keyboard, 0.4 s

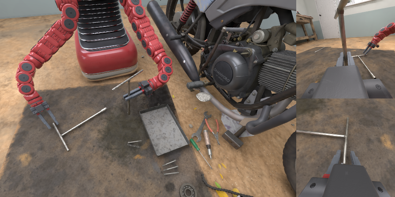R -522 758 416, 44 75 -49, -73 0 -68, 32. L -87 564 476, -81 1 -59, -59 0 81, 10. Camera 794, 3 77 64, 100 -4 0

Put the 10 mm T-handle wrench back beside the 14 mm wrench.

R> d3 f9 s1 L> x10
